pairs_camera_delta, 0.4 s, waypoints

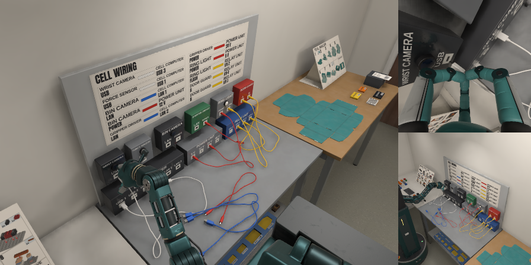R -284 191 1065, -47 41 78, 55 83 -11, 0, tips 0 -7 133, 8 5 139, -7 4 139. Base. Camera 976, 1 -79 -61

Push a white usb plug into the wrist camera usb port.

position x=-4 y=-3 z=+2 rotation rx=-15.4 ry=-1.5 rz=-1.4 grip=+3 thumb thumb_x=+0 thumb_y=+7 thumb_z=-5 index index_x=-21 index_y=-12 index_z=-19 middle middle_x=+21 middle_y=-12 middle_z=-19
